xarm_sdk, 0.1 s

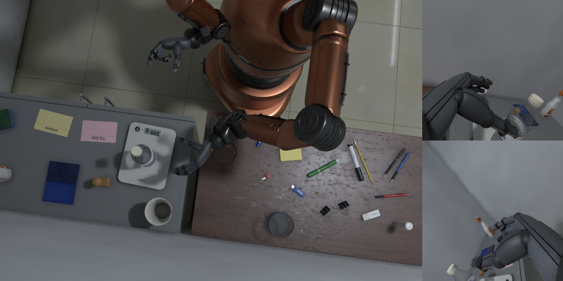R 454 -33 1087, 85 53 1, 53 -85 1, 41, tips 13 2 105, 13 76 105, 5 36 62, -8 34 55. L 576 198 1014, 73 -65 -21, -67 -75 -2, 81, tips 13 11 103, 17 -89 104, 3 -90 105, -11 -90 102. Camera 577 363 2216, -9 -11 -99, -79 61 0
right.set_servo_cartesian([453.7, -33.2, 1086.7, 39.0, -89.4, 173.1])
right.set_gripper_position(434)
right.move_thumb(13.0, 2.4, 104.6)
right.move_index(12.9, 75.9, 105.2)
right.move_middle(5.2, 36.3, 62.3)
right.move_ring(-8.3, 33.8, 55.4)
left.set_servo_cartesian([576.1, 197.9, 1014.1, -175.0, -77.6, -46.7])
left.set_gripper_position(850)
left.move_thumb(13.0, 10.7, 103.0)
left.move_index(17.3, -89.1, 104.2)
left.move_middle(3.5, -89.9, 105.5)
left.move_ring(-10.8, -89.7, 102.0)

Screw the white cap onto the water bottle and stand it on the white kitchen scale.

finish()
